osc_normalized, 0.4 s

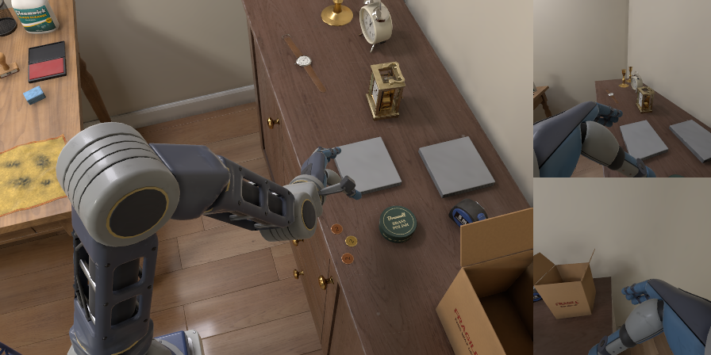R 563 -127 271, 30 68 -67, 88 -47 -9, 81, tips 13 -10 103, 18 89 104, 3 90 105, -11 90 102. L 634 383 176, 75 8 -66, 8 -100 -2, 81, tips 13 10 103, 18 -89 104, 3 -89 105, -11 -90 102. Camera 410 -114 987, 8 54 -84, 97 -24 -6

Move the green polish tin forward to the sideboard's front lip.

[0.003, 0.002, -0.001, 0.000, 0.000, 0.000, -1.00, 0.000, 0.000, 0.000, 0.000, 0.000, 0.000, 0.000, 0.000, 0.000, 0.000, 0.000, 0.000, 0.208, -0.273, -0.396, 0.077, 0.043, 0.011, -1.00, 0.000, 0.000, 0.000, 0.000, 0.000, 0.000, 0.000, 0.000, 0.000, 0.000, 0.000, 0.000]
